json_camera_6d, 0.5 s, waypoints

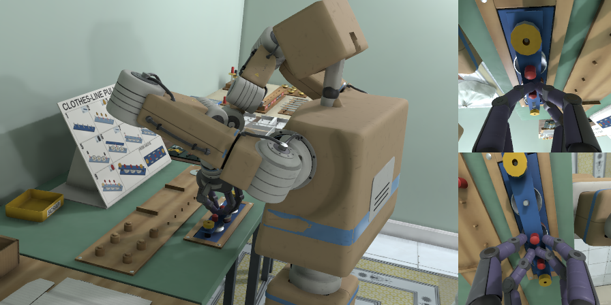R -17 141 1424, -9 94 32, 84 25 -49, 25, tips 0 -21 146, 0 21 146. L -30 149 1399, 4 72 69, -94 -19 26, 0, tips 0 8 143, 0 -6 144. Base. Camera 635, 9 -94 -32
{"right": {"position": [-0.017, 0.141, 1.424], "rotation": [0.542, -0.222, 0.811, 0.836, 0.246, -0.491], "gripper": 0.025, "thumb": [0.000, -0.021, 0.146], "index": [0.000, 0.021, 0.146]}, "left": {"position": [-0.030, 0.149, 1.399], "rotation": [-0.325, 0.661, -0.676, -0.945, -0.194, 0.264], "gripper": 0.000, "thumb": [0.000, 0.008, 0.143], "index": [0.000, -0.006, 0.144]}, "base": [0.000, 0.000, 0.000]}

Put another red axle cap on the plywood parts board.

{"right": {"position": [-0.016, 0.142, 1.424], "rotation": [0.542, -0.222, 0.811, 0.836, 0.246, -0.491], "gripper": 0.003, "thumb": [0.000, 0.008, 0.133], "index": [0.000, -0.018, 0.126]}, "left": {"position": [-0.029, 0.160, 1.400], "rotation": [-0.324, 0.650, -0.687, -0.945, -0.184, 0.271], "gripper": 0.000, "thumb": [0.000, 0.007, 0.144], "index": [0.000, -0.004, 0.144]}, "base": [0.000, 0.000, 0.000]}
